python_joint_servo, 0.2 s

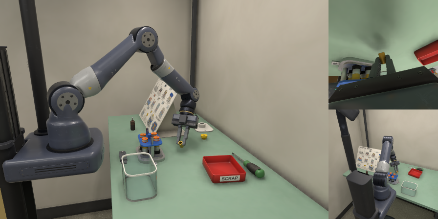R joints -15 61 70 -21 77 -29, 507 43 866, -32 -45 -83, 81 -58 0, 17. Torso joints 540. Base. Camera 213 -859 1276, 23 94 -27, 97 -23 0
arm.servo_j([-0.268, 1.065, 1.229, -0.366, 1.336, -0.501])
arm.gripper.move(0.017)
torso.move(0.540)
base.move(0.000, 0.000, 0.000)

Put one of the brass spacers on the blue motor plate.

arm.servo_j([-0.283, 1.153, 1.126, -0.440, 1.501, -0.483])
arm.gripper.move(0.000)
